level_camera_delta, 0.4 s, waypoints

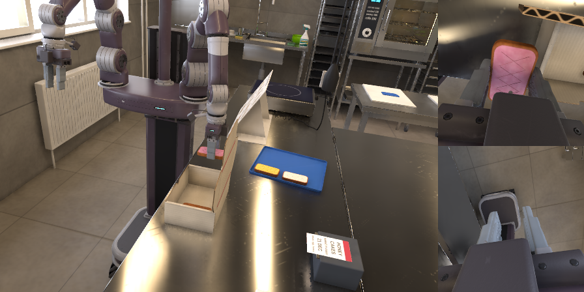R -524 375 1086, -4 99 -13, -97 -1 26, 34. L 32 569 1062, 1 100 2, -25 2 -97, 55. Base. Camera 691, 4 46 89, 100 -9 0

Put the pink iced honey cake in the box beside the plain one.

R500500500500500500500 L472508372499498501491 B500500500
